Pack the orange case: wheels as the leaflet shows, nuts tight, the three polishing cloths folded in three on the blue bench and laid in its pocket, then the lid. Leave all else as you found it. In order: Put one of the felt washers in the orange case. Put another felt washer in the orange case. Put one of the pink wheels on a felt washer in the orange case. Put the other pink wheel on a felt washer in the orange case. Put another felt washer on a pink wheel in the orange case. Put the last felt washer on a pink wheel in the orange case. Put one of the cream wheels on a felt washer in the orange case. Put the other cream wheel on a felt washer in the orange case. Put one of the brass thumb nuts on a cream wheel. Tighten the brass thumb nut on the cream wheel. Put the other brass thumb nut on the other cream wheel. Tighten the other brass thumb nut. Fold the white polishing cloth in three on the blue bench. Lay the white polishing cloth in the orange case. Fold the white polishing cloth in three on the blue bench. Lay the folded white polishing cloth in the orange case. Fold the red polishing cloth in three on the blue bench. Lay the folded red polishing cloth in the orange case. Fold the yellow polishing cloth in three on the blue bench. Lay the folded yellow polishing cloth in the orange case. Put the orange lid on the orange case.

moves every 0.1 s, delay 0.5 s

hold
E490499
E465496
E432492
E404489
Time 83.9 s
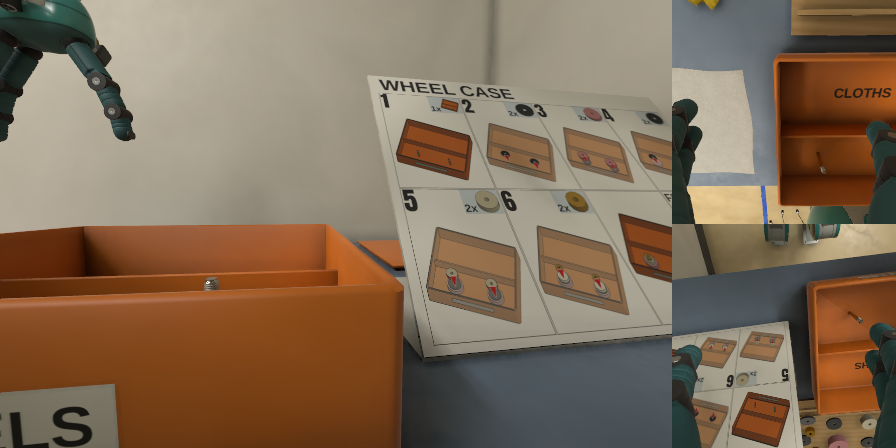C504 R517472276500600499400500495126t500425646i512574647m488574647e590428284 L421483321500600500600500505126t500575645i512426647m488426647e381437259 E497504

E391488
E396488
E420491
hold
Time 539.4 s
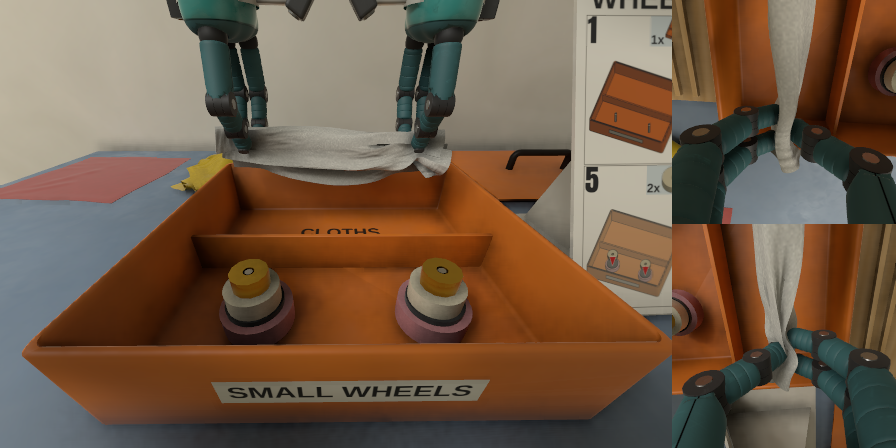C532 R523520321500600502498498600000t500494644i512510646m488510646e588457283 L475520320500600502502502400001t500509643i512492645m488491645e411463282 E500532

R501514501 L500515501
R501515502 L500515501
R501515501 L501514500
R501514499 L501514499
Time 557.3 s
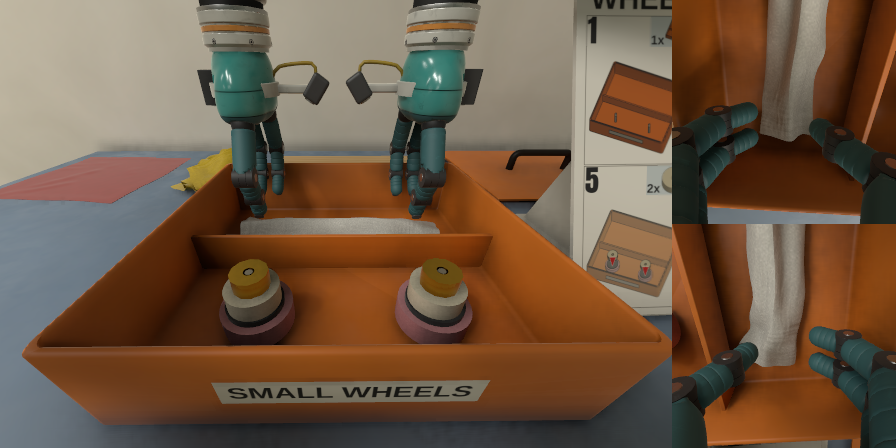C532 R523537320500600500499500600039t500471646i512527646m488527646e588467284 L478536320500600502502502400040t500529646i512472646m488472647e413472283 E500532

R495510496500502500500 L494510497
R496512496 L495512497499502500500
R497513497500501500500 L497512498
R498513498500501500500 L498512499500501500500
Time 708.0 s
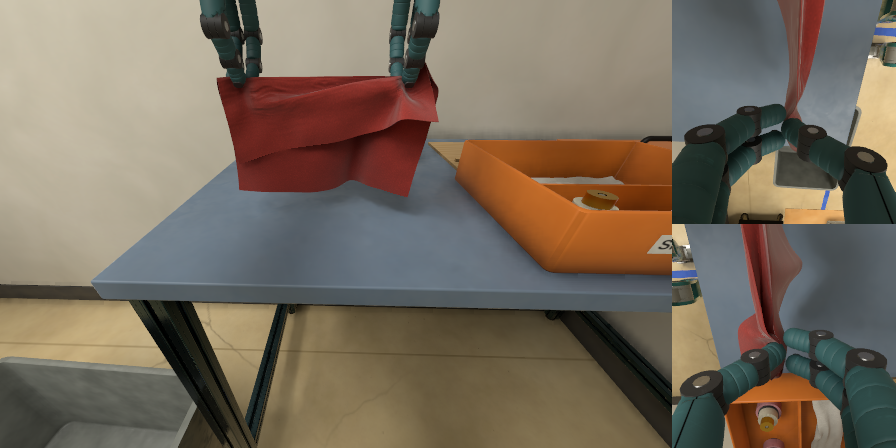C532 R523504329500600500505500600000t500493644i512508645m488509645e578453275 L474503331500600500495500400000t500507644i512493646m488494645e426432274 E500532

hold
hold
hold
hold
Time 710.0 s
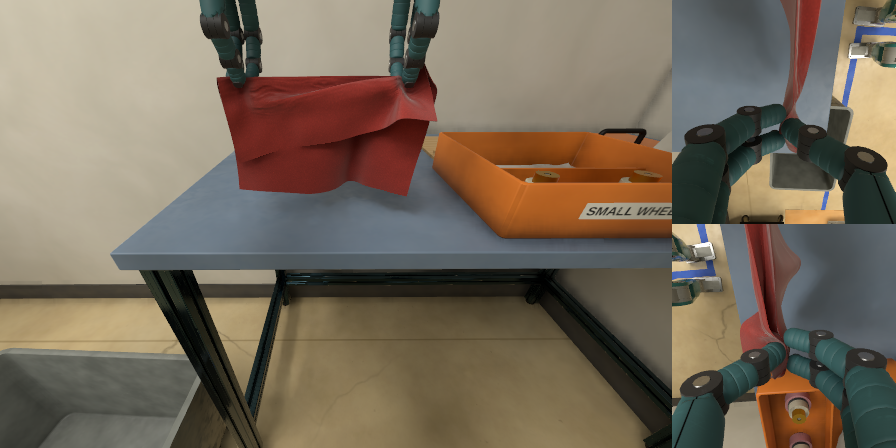C532 R522503335500600500503500600000t500493644i512508645m488509645e577453286 L472503336500600500497500400000t500507644i512493646m488494645e425432279 E500532

R501500493500499500500 L501500493500499500500
R502500491 L501500491
R502501489 L501501489
R501501488500499500500 L501501487500499500500
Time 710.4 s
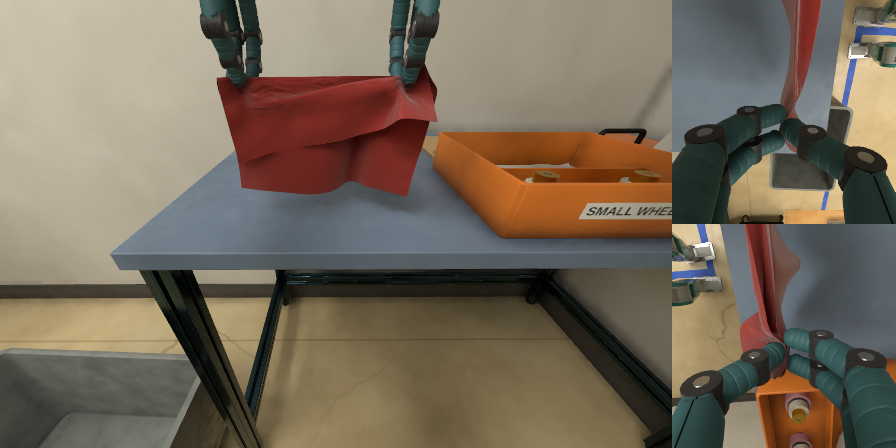C532 R522503335500600500503500600000t500493644i512508645m488509645e578453286 L472503336500600500497500400000t500507644i512493646m488494645e425431279 E500532

R502501486 L501501485
R502501484500499500500 L502501483500499500500
R502501483500499500500 L502501482500499500500
R503501482500498500500 L502501482500499500500
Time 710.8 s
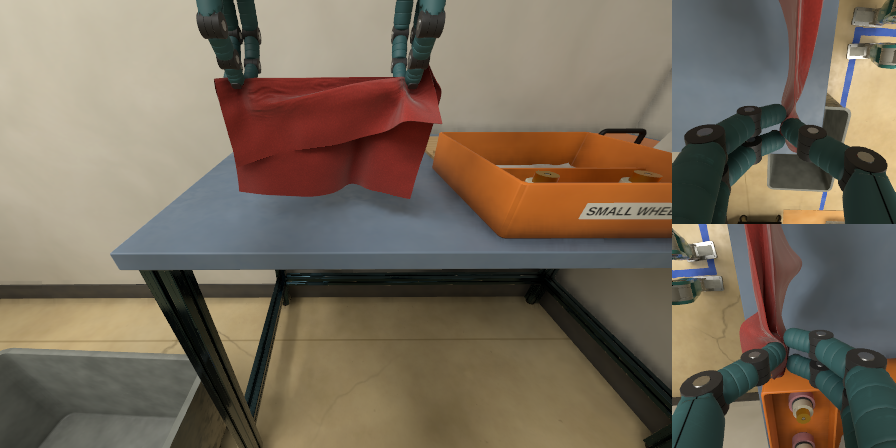C532 R522504332500600500502500600000t500493644i512508645m488509645e580453285 L472503333500600500498500400000t500507644i512493646m488494645e423430278 E500532

R503502482 L502501481500499500500
R502503482 L502502481500499500500e495491493
R502504482 L502503481
R502505482 L502505481
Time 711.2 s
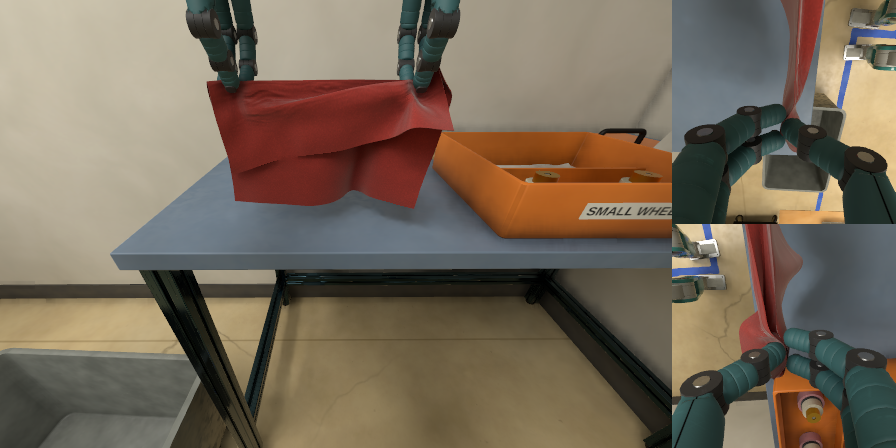C532 R523504324500600500501500600000t500493644i512508645m488509645e586453283 L473503325500600500499500400000t500507644i512493646m488494645e419427276 E500532

R502506482 L502506481
R503506483e508498496 L502507482
R503507484 L502507483
R502508486 L502508485
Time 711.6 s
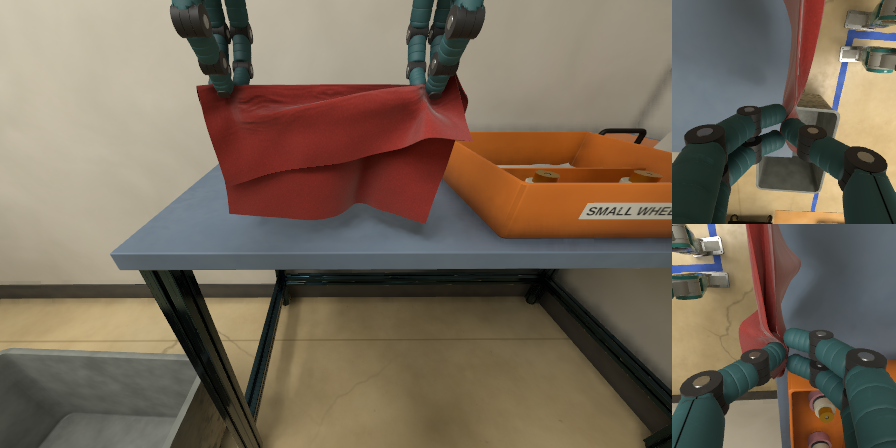C532 R524505316500600500499500600000t500493644i512508645m488509645e591453282 L474504317500600500501500400000t500507644i512493646m488494645e417424273 E500532

R501511488 L502511487
R501514492 L501514491
R501516496 L500516495e503503503
R501517500 L500518498
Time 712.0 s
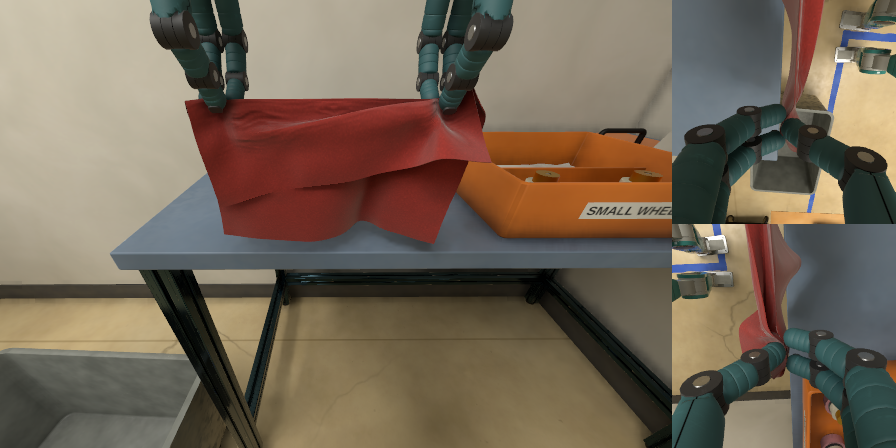C532 R525508309500600500499500600000t500493644i512508645m488509645e595453280 L475507308500600500501500400000t500507644i512493646m488494645e415423271 E500532

R500517502 L501518501
R499516506 L500517505
R500513509 L500515509
R500511512 L499513512
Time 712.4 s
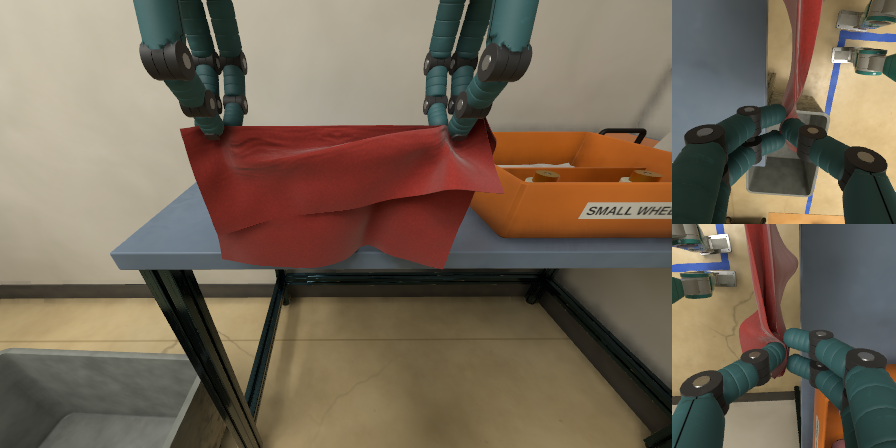C532 R525512304499600500499500600000t500493644i512508645m488509645e596455279 L476511304500600500501500400000t500507644i512493646m488494645e415423272 E500532

R500508515 L499510514
R500507515 L500508514
R500506513 L500506514
R500505512 L500505513
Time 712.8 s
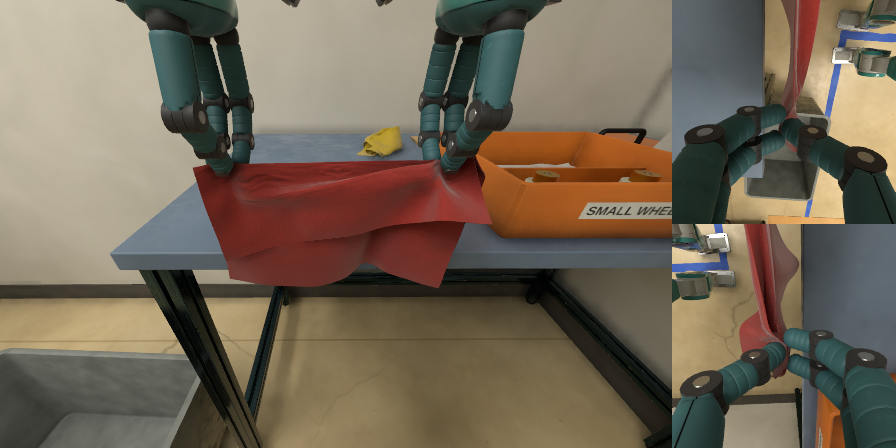C532 R525520305499600500499500600000t500493644i512508645m488509645e596460280 L476520305500600500501500400000t500507644i512493646m488494645e417428275 E500532

R500503511 L500504511
R500503509 L499504509
R500503507 L499503507
R500502505 L500502506
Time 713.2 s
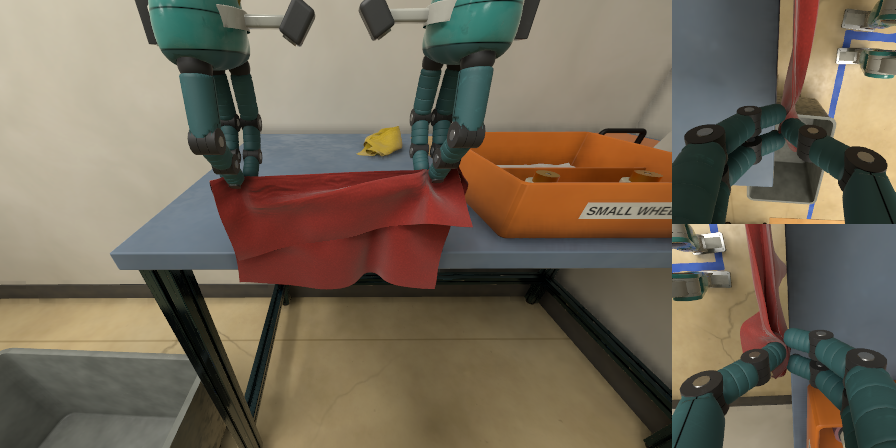C532 R525524312500600500499500600000t500493644i512508645m488509645e594462281 L476524310500600500501500400000t500507644i512493646m488494645e418432278 E500532

R500501504 L501501504
L500501502
L500500501
R500500500
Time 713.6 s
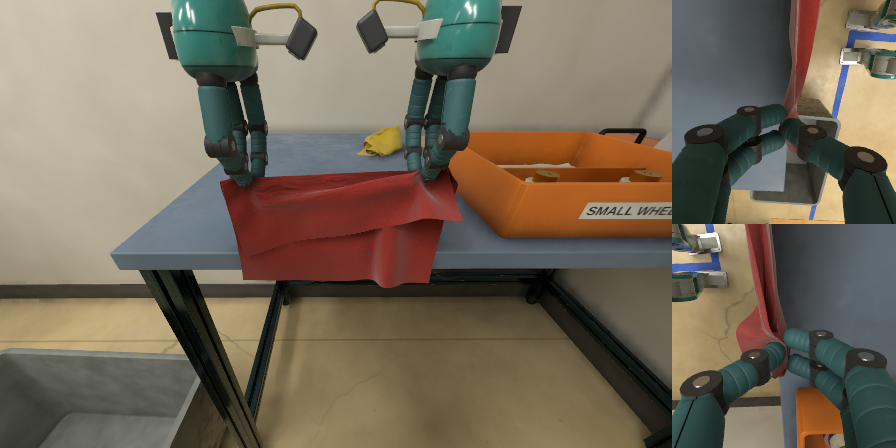C532 R525525316499600500499500600000t500493644i512508645m488509645e592463282 L476526315500600500501500400000t500507644i512493646m488494645e419434279 E500532

hold
hold
hold
hold
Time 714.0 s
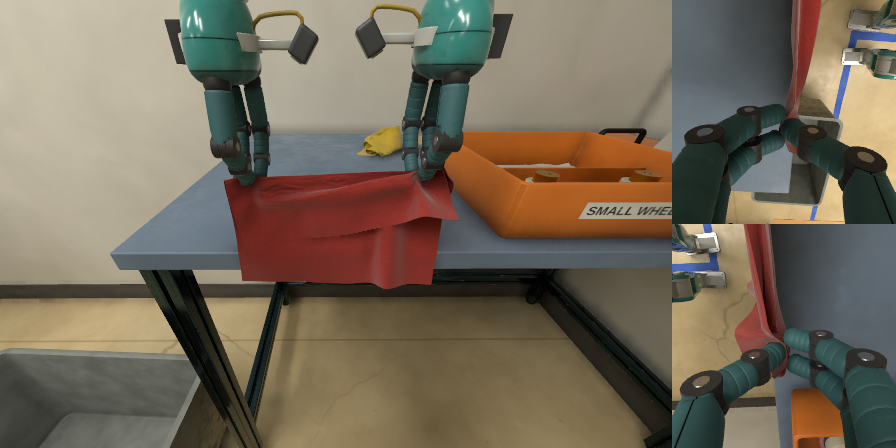C532 R525526317499600500499500600000t500493644i512508645m488509645e592464282 L476526317500600500501500400000t500507644i512493646m488494645e420435279 E500532

L499500500
Le502497499
hold
hold
L500500500
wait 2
R500500502 L500500502
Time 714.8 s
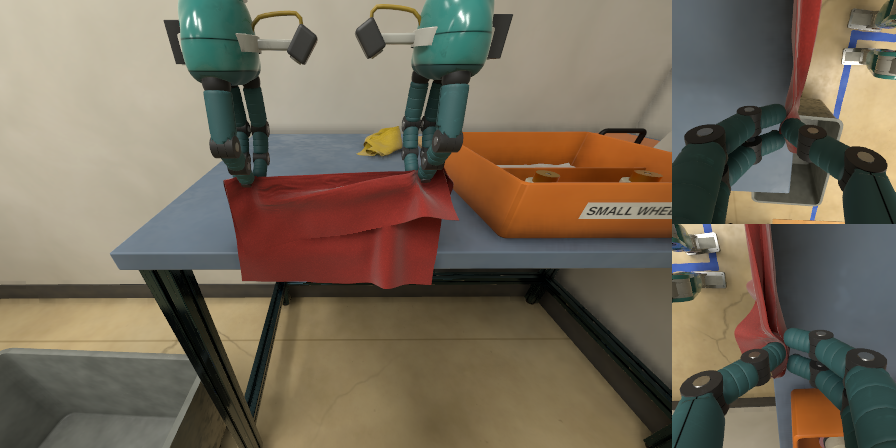C532 R525526317499600500499500600000t500493644i512508645m488509645e592463282 L475526317500600500501500400000t500507644i512493646m488494645e420434279 E500532

R500502504 L500502503
R500503506 L500503505
R500504507500500499500 L499504507
R500505509 L500505509
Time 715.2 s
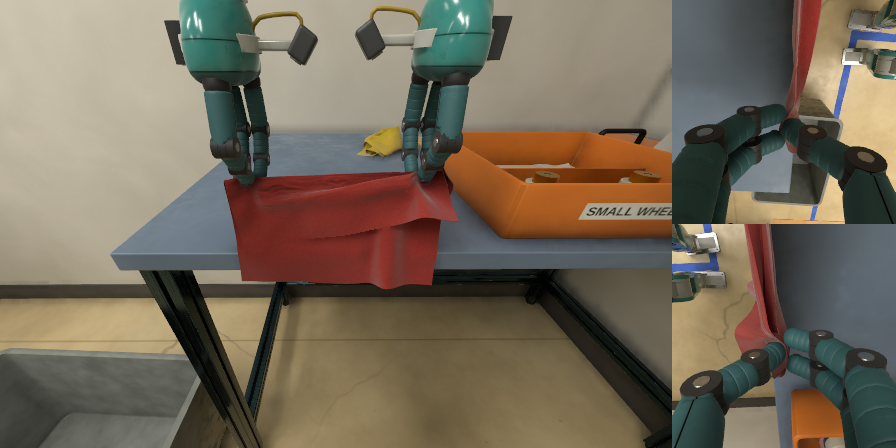C532 R525526317499600500499500600000t500493644i512508645m488509645e592464282 L476526317500600500501500400000t500507644i512493646m488494645e421434279 E500532

R500506512 L500506511
R500507514 L500506513
R500508514 L500507514500499500500
R500508514 L500508514
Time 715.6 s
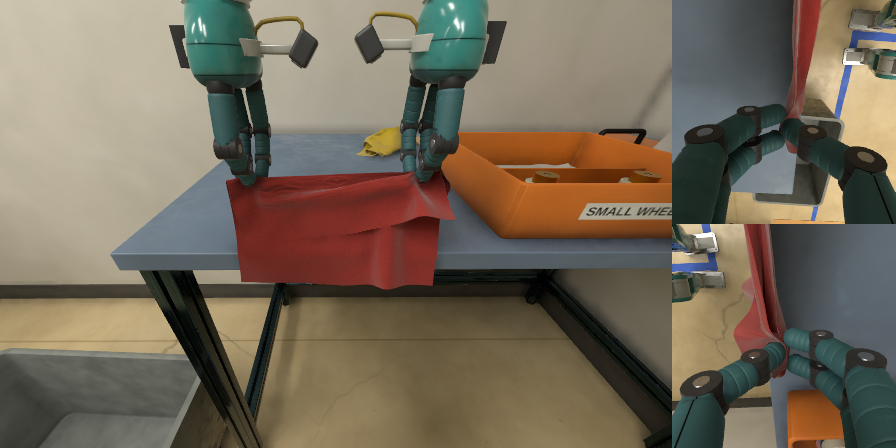C532 R525527319500600500499500600000t500493644i512508645m488509645e591464283 L475527319500600500501500400000t500507644i512493646m488494645e421435280 E500532

R500509514500499500500 L499508513
R500510514499499500500 L499509512499500500500
R500510513499500500500 L500510512
R499510513499500500500 L500511513499500500500
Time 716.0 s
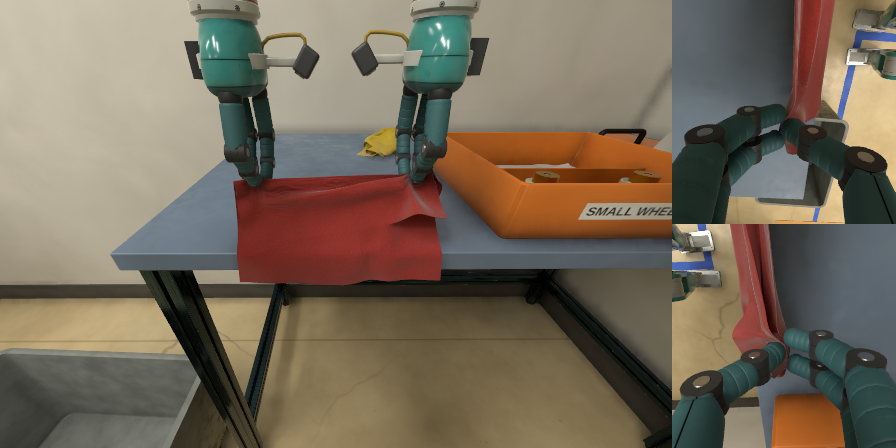C532 R525530326500600500499500600000t500493644i512508645m488509645e587466284 L475530325500600500501500400000t500507644i512493646m488494645e423439282 E500532

R500511513499500500500 L500511513499500500500
R500511513499500500500 L499511512499500500500
R500510513499500500500 L500510511499500500500
R500510513498500500500 L500510512498500500500
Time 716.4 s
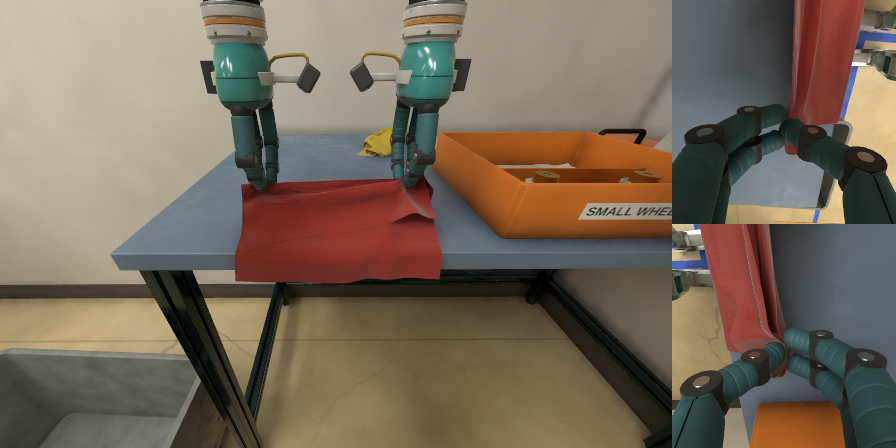C532 R525534332501600499498501600000t500493644i512508645m488509645e583469285 L475534330500600499502499400000t500507644i512493646m488494645e426445284 E500532

R500511512498500500500 L500510512498500500500
R500510512498500500500 L499510511498500500500
R500508512498500500500 L499508511498500500500
R499507510 L499507509498500500500
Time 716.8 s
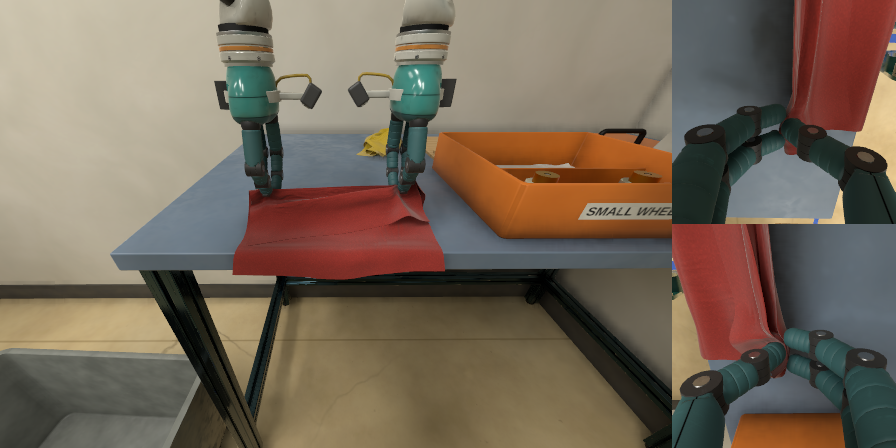C532 R525539337501600497498503600000t500493644i512508645m488509645e579472286 L475538335500600497502497400000t500507644i512493646m488494645e429449286 E500532

R499506507499500500500 L500506507498500500500
R500504505 L500505505
R501503504 L500503503
R500501502500500500500 L500501502500500500500
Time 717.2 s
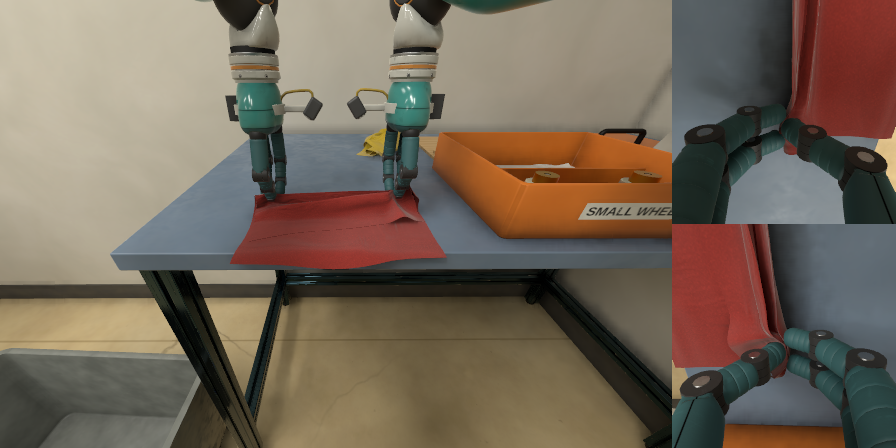C532 R525543343501600493498507600000t500493644i512508645m488509645e570475288 L475543341500600493502493400000t500507644i512493646m488494645e434458288 E500532

hold
hold
hold
hold
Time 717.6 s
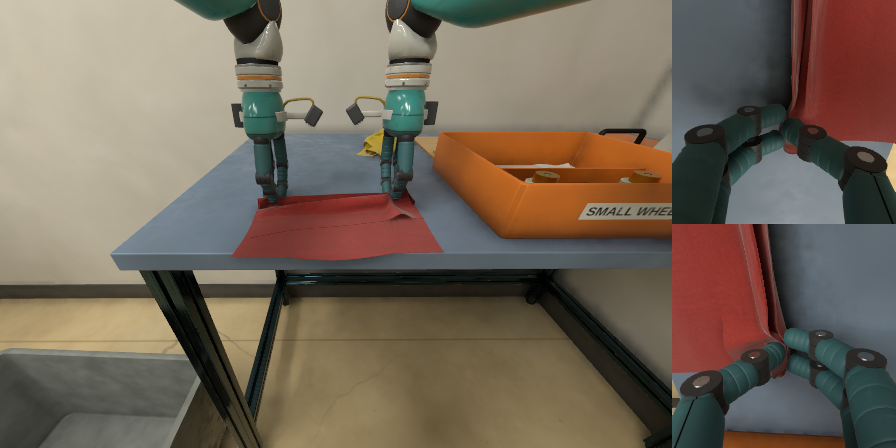C532 R525545345500600492498508600000t500493644i512508645m488509645e565476288 L475545343500600492501492400000t500507644i512493646m488494645e437462289 E500532

Rt500506497i500496498m500495498 Lt500494497i500506497m500505498
Rt500493500i500507500m500507500 Lt500504500i500496499m500495500
Rt500479501i500520501m500519501 Lt500516501i500485500m500484501
Rt500475502i500523502m500523502 Lt500520502i500481501m500480501
Ri500518501m500518501
hold
Rt500496500
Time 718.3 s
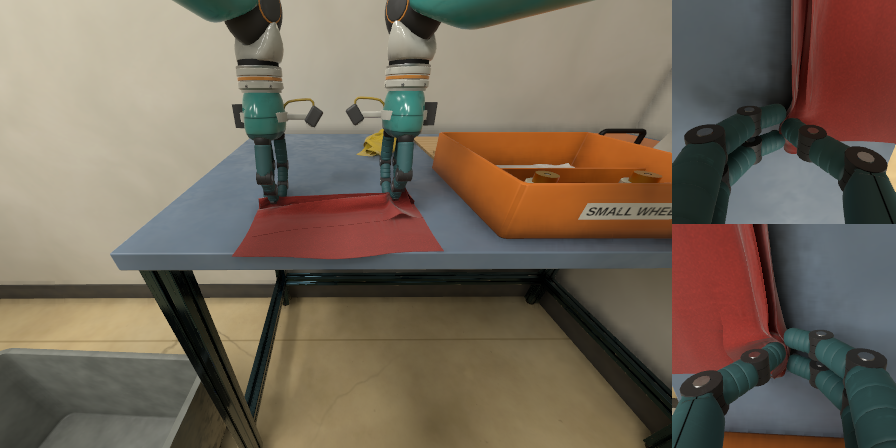C532 R525546345500600492498508600000t500492644i512509645m488509645e565477288 L475545343500600491502491400000t500507643i512493645m488494645e438462289 E500532

hold
Ri500501500
hold
hold
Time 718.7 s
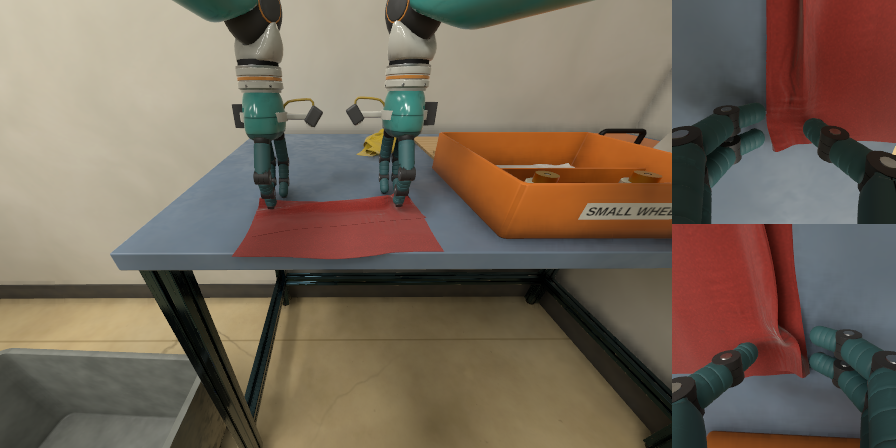C532 R525546345501600492498508600045t500468646i512530647m488530647e565476288 L475545343500600491502491400033t500526645i512475646m488475646e438462289 E500532

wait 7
R500498500 L500497500
R500494500 L500494500501500500500
R500491500501500500500 L500491500
R500489499502500500500 L500490499502500500500
R501489498503500500500e513490500 L500489497503500500500
R501490495504501500500 L499489495504500500500
R500493490506501500500 L500492492506500500500e488479496
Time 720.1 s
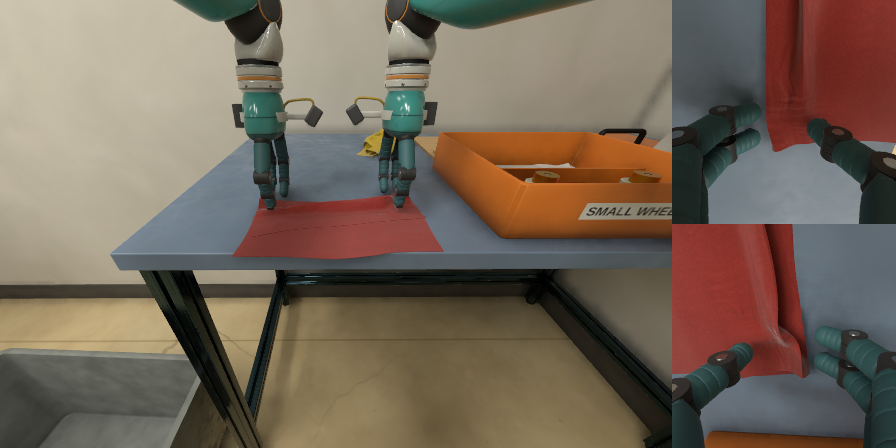C532 R525545345501600492498508600048t500467645i512532647m488532646e565476288 L475545343500600491501491400036t500527646i512474647m488474646e438462289 E500532

R500494486507500500500 L500494488507500500500
R501495483508500500500 L501494484508500500500
R501496481509500500500 L501495483509500500500
R500495480510500500500 L500495482510500500500
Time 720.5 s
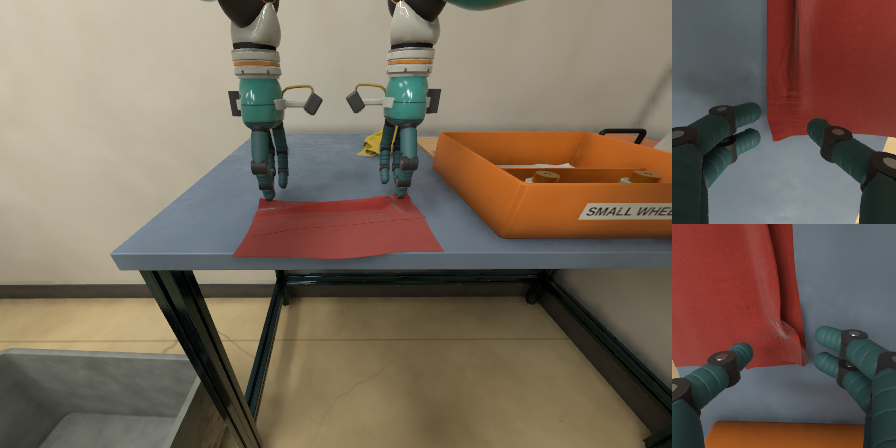C532 R525540345501600495498505600048t500467645i512532647m488532646e571472288 L475540342500600495502495400036t500527646i512474647m488474646e433455288 E500532

R500495478510500500500 L500494480511500500500
R501495478511500500500 L501494480511500501500
R501496478511500501500 L501496480510500501500e501475490
R500500479511500500500 L501499481511500500500
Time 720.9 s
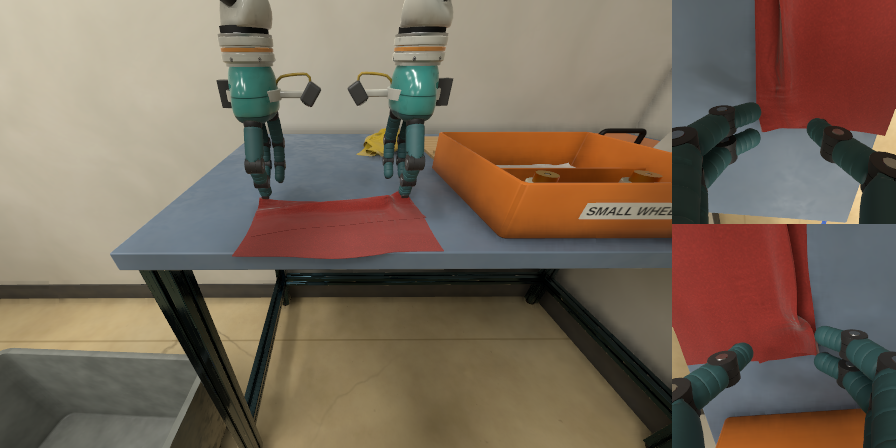C532 R525538338501600507499493600048t500467645i512532647m488532646e583470285 L475537337500600507502507400036t500527646i512474647m488474646e427445285 E500532

R500503481510500500500 L501502482511500500500
R500505482510500500500e510499496 L500505481510500500500
R500504482511500500500 L500504482511500500500
R500504482511500500500 L500504482511500500500
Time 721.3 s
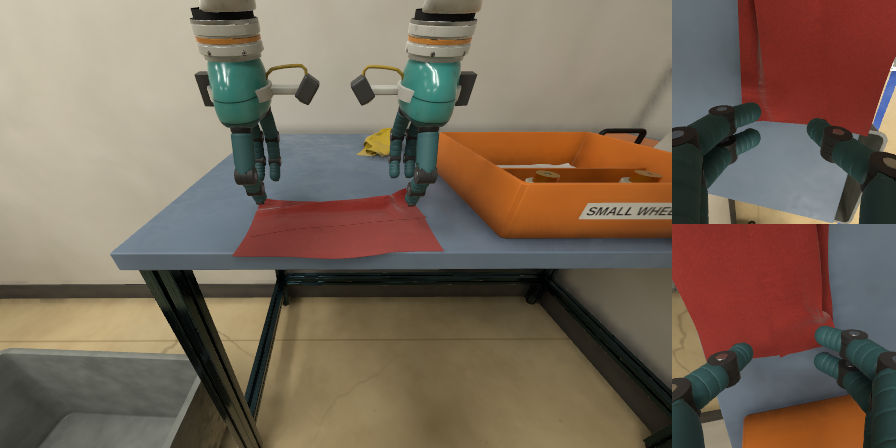C532 R525535330500598521499479598048t500467645i512532647m488532646e591468283 L475535330500598521502521402036t500527646i512474647m488474646e424437281 E500532

R501505482511500500500 L501504482511500500500
R500505482511500500500 L501505483511500500500
R500505483511500499500 L501505484511500500500
R500506487511500500500 L501506486511500500500
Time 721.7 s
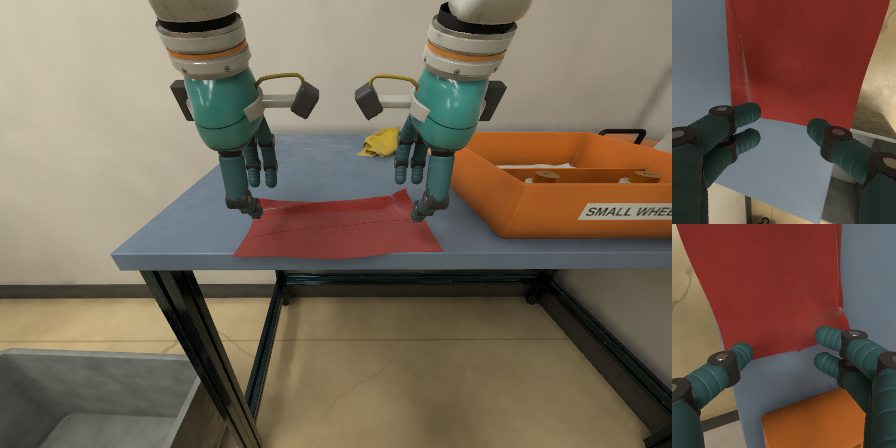C532 R526536322500593537499463593048t500467645i512532647m488532646e596467280 L475536321499593536501536407036t500527646i512474647m488474646e426429278 E500532

R500506491510500500500 L501506489511499499500
R500507493510500500500 L501507492511499499500
R500507493511500500500 L501508493511500500500
R501507494511500500500 L500509493511500500500e516520509
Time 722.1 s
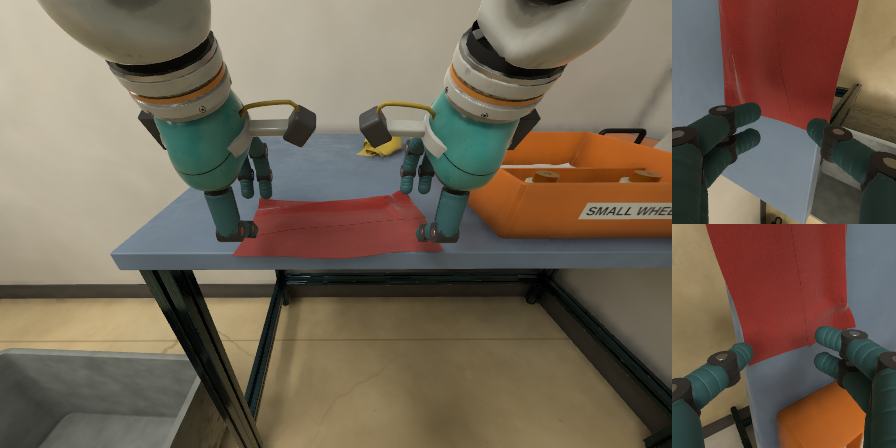C532 R526538313499584554499446584048t500467645i512532647m488532646e598471279 L475537313499585553501553415036t500527646i512474647m488474646e427432280 E500532

R500506494511500500500 L500508492511500500500e517521508
R500507494511500499500 L500508492511500501500
R500507494511500499500 L500509493511500500500
R500509496511500500500e493516500 L500511495510500500500
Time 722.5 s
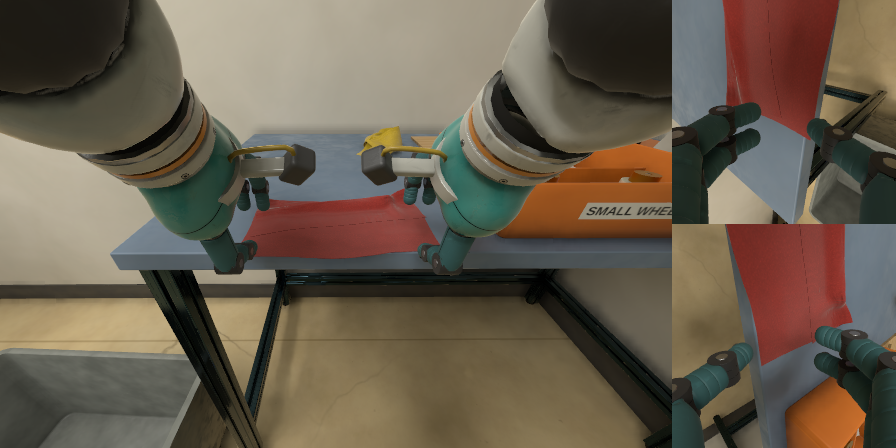C532 R525540310499576565499435576048t500467645i512532647m488532646e598476279 L475540309499576565501565424036t500527646i512474647m488474646e429438283 E500532

R500511498510500500500e493515499 L500511498509499500500
R500512500509500500500e494515499 L500511499509499500500
R500511502507500500500 L500510500508500500500
R501511504505500500500 L500509503505500500500
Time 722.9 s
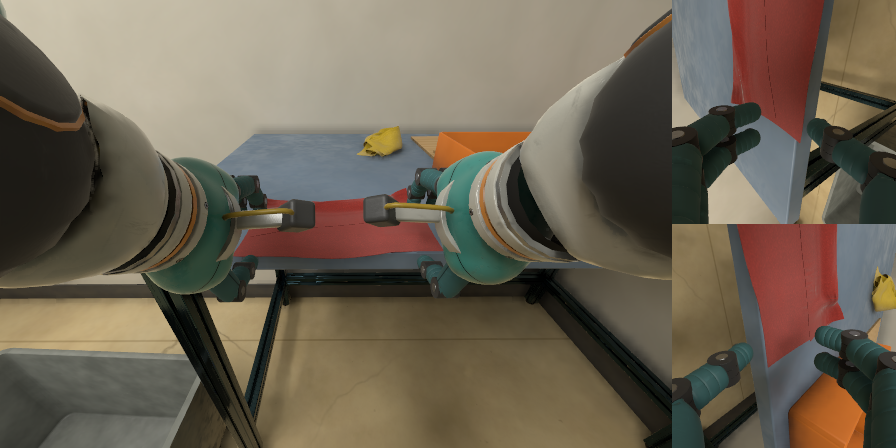C532 R525543307499562578499422562048t500467645i512532647m488532646e595485279 L475543305499563578501578437036t500527646i512474647m488474646e438451287 E500532

R500509508 L500506507504500500500
R500509508 L500505509
R500508508 L500505509
R500506507 L500504508e503497500
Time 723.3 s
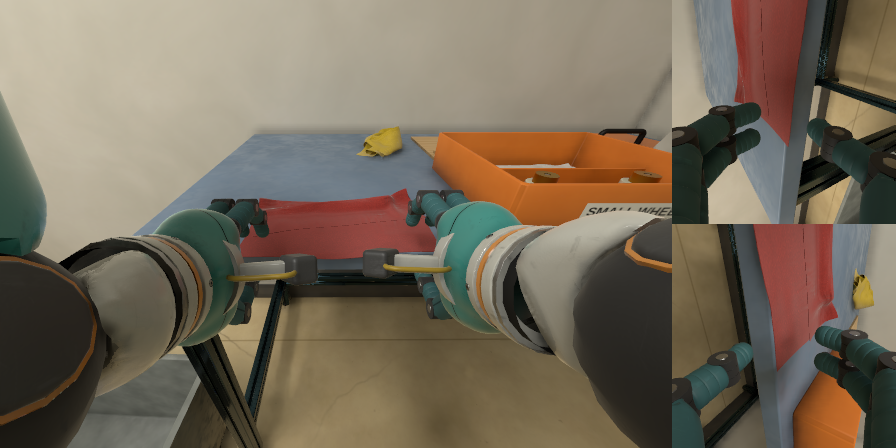C532 R525547306499551586499414551048t500467645i512532647m488532646e593490278 L475547305499552585501585448036t500527646i512474647m488474646e442459288 E500532

R500505505 L500503506
R500502503 L500502503
R500501501
hold
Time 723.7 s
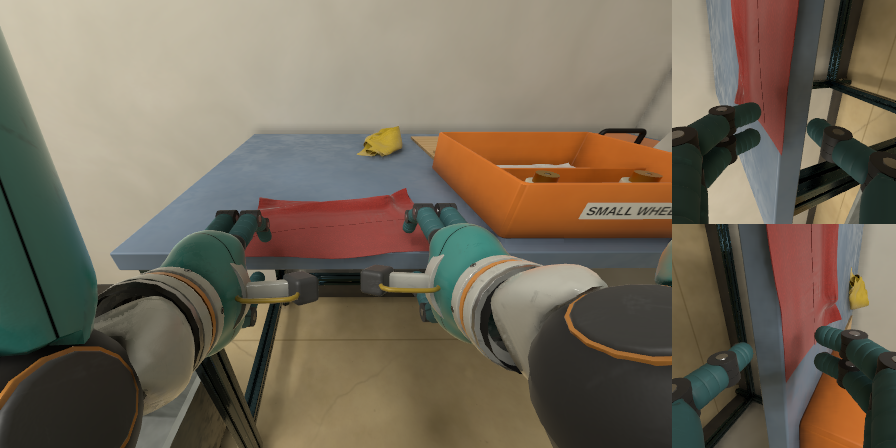C532 R526551309499547588500412547048t500467645i512532647m488532646e592493278 L476550307499547588501588453036t500527646i512474647m488474646e444464289 E500532

hold
R500501500
R500502500 L500501500
R500504500 L500503500500500501500
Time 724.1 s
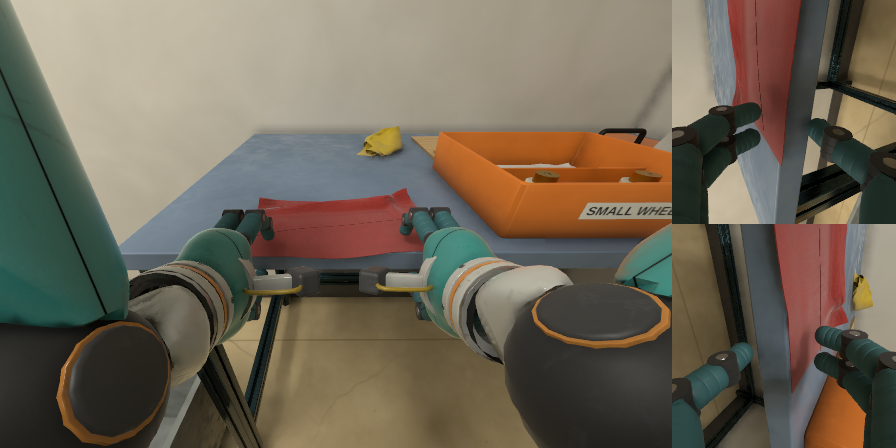C532 R526553311499547588500412547048t500467645i512532647m488532646e592494278 L475552310499547588501588453036t500527646i512474647m488474646e444464289 E500532

R500505500 L500504500
R500505499 L500504500e505502500
R500504499501500500500 L500504500e505501500
R500504500 L500503500
L500502500
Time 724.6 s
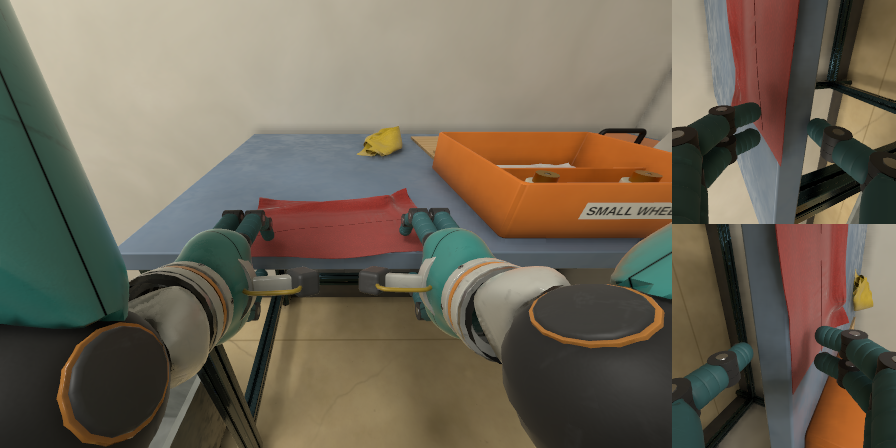C532 R526553311499547588500412547048t500467645i512532647m488532646e592494277 L475552310499547588501588453036t500527646i512474647m488474646e444464289 E500532

R500501500
L500501500
hold
hold
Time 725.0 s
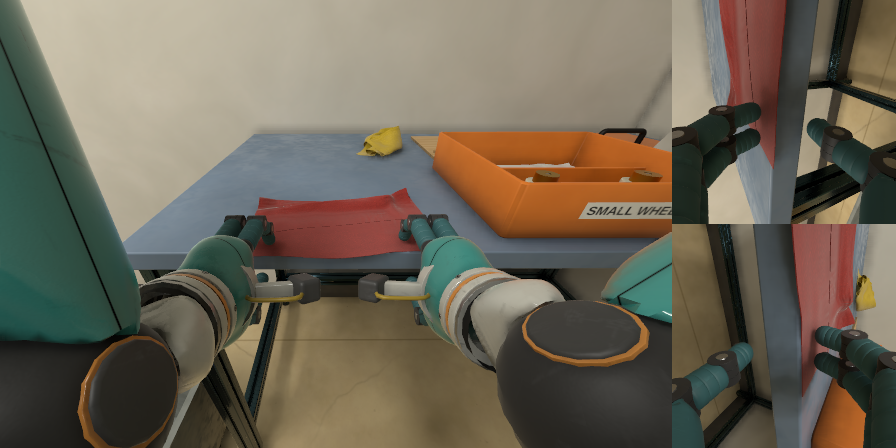C532 R526556311499547588499412547048t500467645i512532647m488532646e592496277 L475554310499547588500588453036t500527646i512474647m488474646e446465289 E500532

hold
Rt500505500i500495500m500495500 L500500499t500495500i500505500m500504500
L500499499
R500499499t500505500i500495500 L500498499t500495500m500504500
R500498498t500505500i500495500m500495500 L500498499t500495500i500505500m500504500
R500498498t500505500i500494500m500495500e499495502 L500498499t500495500i500505500m500504500
R500498499t500505500m500495500e499495502 L500497499t500495500i500505500m500504500
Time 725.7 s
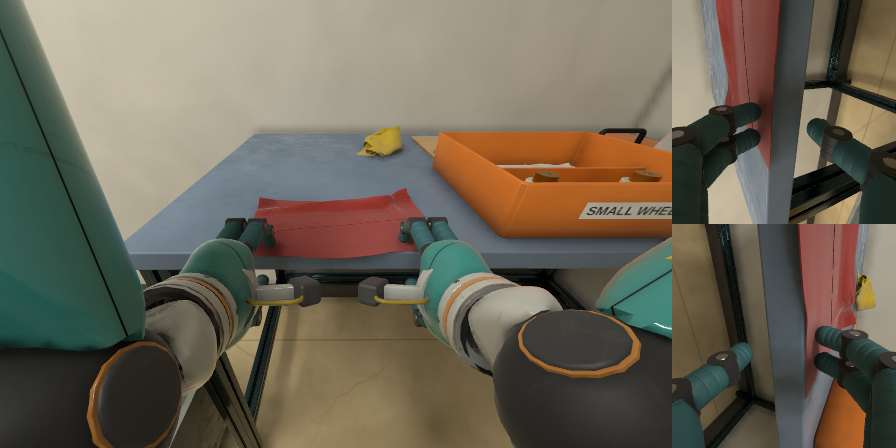C532 R525556311499547588500412547048t500467645i512532647m488532646e592496277 L475554310499547588500588453036t500527646i512474647m488474646e446465289 E500532

R500498499t500505500i500494500m500495500 L500497499t500495500i500506500m500504500
R500498499t500505500i500494500m500495500 L500498499t500495500i500506500m500504500
R500497499t500505500i500494500m500494500 L500497499t500495500i500506499m500504500
R500497499t500499500i500493499m500494500 L500497499t500495500i500507499m500504500
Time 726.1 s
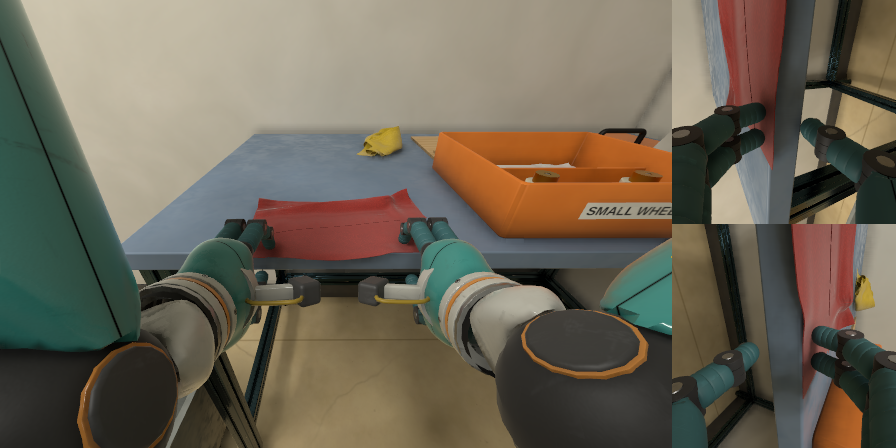C532 R525555311499547588500412547038t500473645i512528647m488528647e591495277 L475554309499547588500588453025t500520645i512479647m488478646e446465289 E500532

R500497499t500499500i500493499m500494500 L500497499t500495500i500506499m500504500
R500497500i500493499m500494499 L500497500t500495500i500505500m500504500
R500497500i500494500m500494500 L500498500t500495500i500505500m500504500
R500497499i500494500m500494500 Lt500495500i500505500m500504500
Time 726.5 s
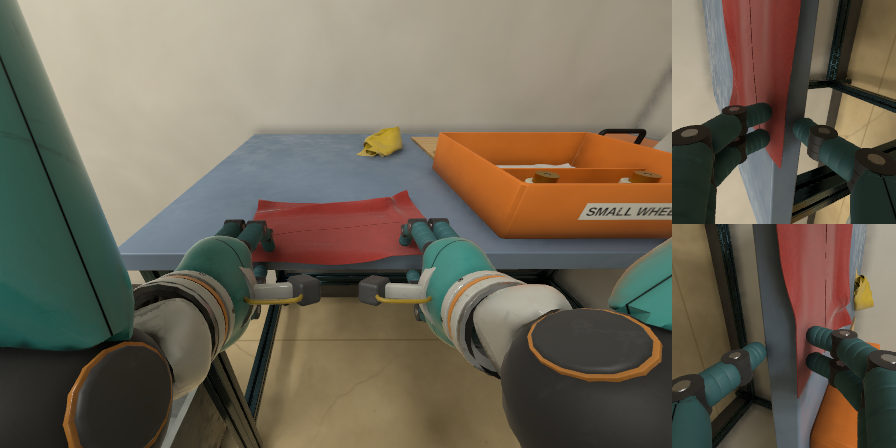C532 R526555310499547588500412547029t500478646i512524647m488524647e591495277 L476553309499547588500588453014t500514645i512484647m488483646e446464289 E500532

R500498498i500494500m500494500 Lt500495500i500506500m500504500
R500498499i500494499m500494499 Lt500494500i500507499m500505500
R500498499i500493499m500493499 Li500508499m500506500
Ri500493499m500493499 Li500503498m500507499
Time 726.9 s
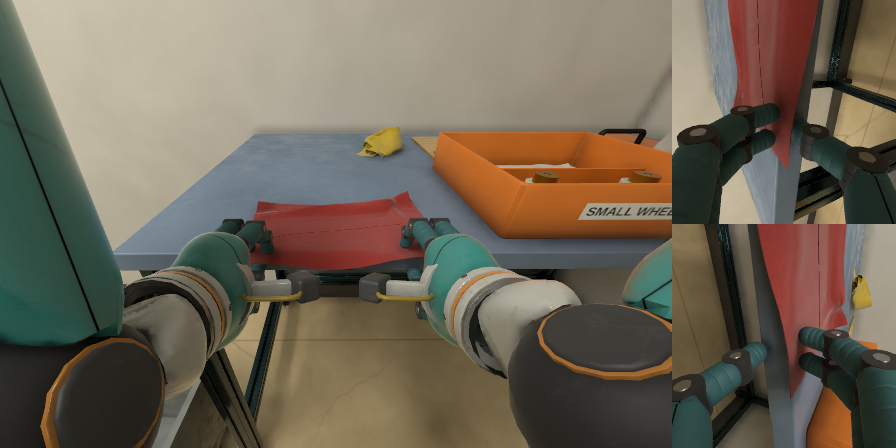C532 R525553310499547588500412547023t500477646i512518647m488518647e592494278 L475551309499547588500588453003t500508646i512490647m488487646e446463289 E500532

Lt500497498m500508499
Ri500494500m500494500 Lt500491496i500509496m500506497
Ri500493499m500493499 Lt500486493i500513495m500510495
Ri500493499m500493499 Lt500481490i500517493m500514493
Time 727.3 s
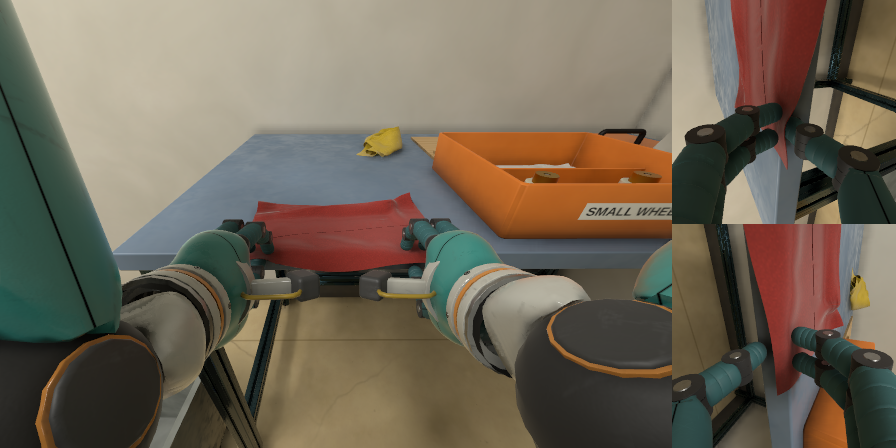C532 R525552309499547589500411547019t500478646i512513647m488513647e592494278 L475551309499547588500588453000t500506647i512491648m488488647e446463289 E500532

Rt500503499i500496498m500496498 Lt500481490i500517493m500515493
Rt500508498i500492497m500492497
Rt500513496i500488495m500488495
Rt500515494i500485493m500485493
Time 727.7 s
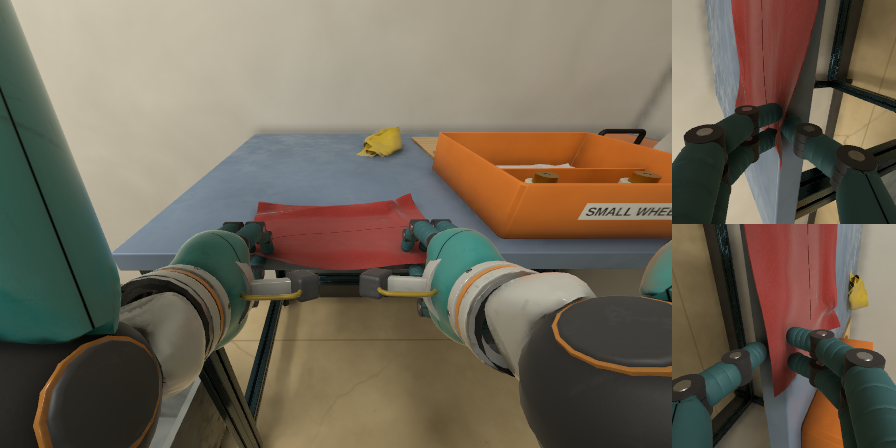C532 R525551309499546589500411546015t500478646i512510648m488510648e592494278 L475551309499547588500588453000t500506647i512491648m488490648e446463289 E500532

Ri500485493m500485493
Rt500504499i500488495m500489495
R501504500498499499500t500501501i500491497m500492497
Rt500501500i500490496m500491496
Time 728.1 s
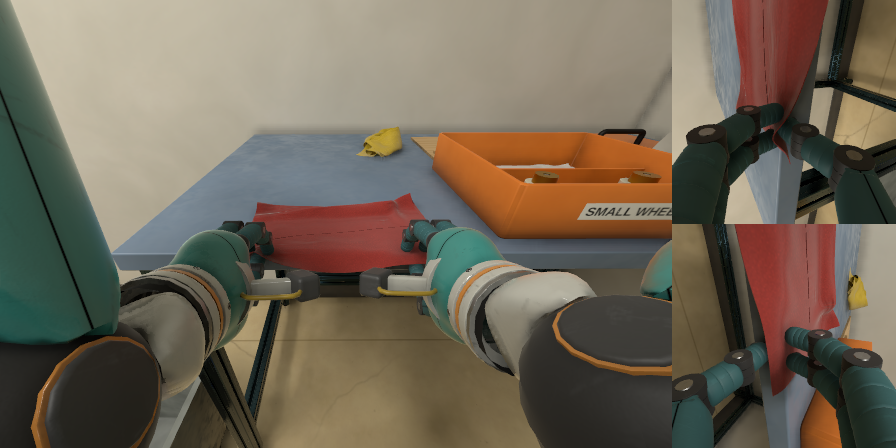C532 R526546312499546589500411546009t500482645i512509648m488508648e592489280 L476546311499547588500588453000t500503646i512492648m488491647e447458292 E500532

Rt500499501i500493498m500493498
hold
hold
R500503499i500492497 L500501500
